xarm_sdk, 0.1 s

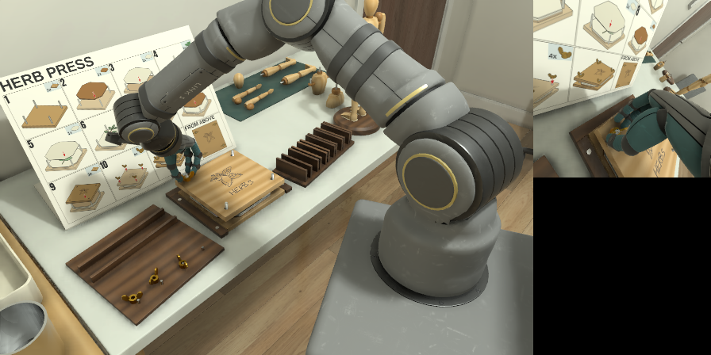R 530 -153 59, 1 0 -100, -9 -100 0, 19, tips 14 24 103, 18 57 105, 3 55 104. Base. Camera 112 434 586, 30 -73 -61, -93 -36 -2
arm.set_servo_cartesian([530.4, -152.8, 59.0, -179.9, -0.3, -5.3])
arm.set_gripper_position(201)
arm.move_thumb(13.9, 24.0, 103.5)
arm.move_index(17.8, 56.5, 105.4)
arm.move_middle(2.8, 54.7, 104.2)
base.move(0.0, 0.0, 0.0)

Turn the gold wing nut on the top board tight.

arm.set_servo_cartesian([531.0, -151.7, 79.0, -180.0, -0.3, -0.9])
arm.set_gripper_position(140)
arm.move_thumb(28.3, 28.3, 101.4)
arm.move_index(17.8, 57.0, 105.4)
arm.move_middle(2.3, 50.8, 102.4)
base.move(0.1, -0.1, 0.0)
